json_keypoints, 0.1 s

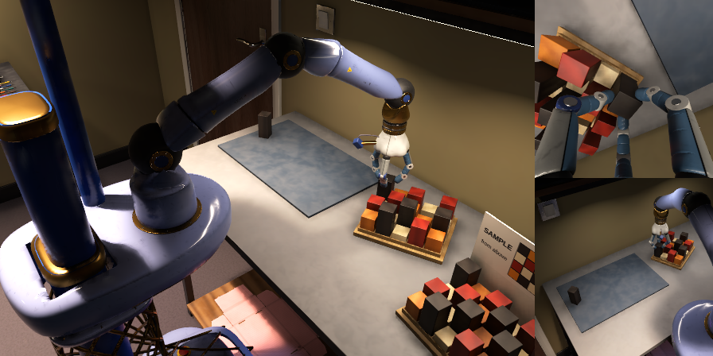R 630 -177 100, -1 -2 -100, 91 41 -2, 37, tips 0 -24 145, 24 13 146, -24 13 146. Base. Camera -239 -808 817, 49 67 -57, 80 -60 -2
{"arm": {"points": [630.7, -174.3, 220.4, 603.9, -188.6, 100.9, 655.6, -165.4, 100.0], "thumb": [0.0, -23.8, 144.8], "index": [24.3, 13.1, 146.0], "middle": [-24.4, 13.1, 145.7]}, "base": [0.0, 0.0, 0.000]}

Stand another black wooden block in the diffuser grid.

{"arm": {"points": [630.8, -174.2, 220.1, 610.5, -185.7, 100.5, 649.3, -168.3, 99.8], "thumb": [0.0, -22.9, 144.8], "index": [20.3, 12.1, 145.0], "middle": [-20.4, 12.0, 144.7]}, "base": [0.0, 0.2, 0.000]}
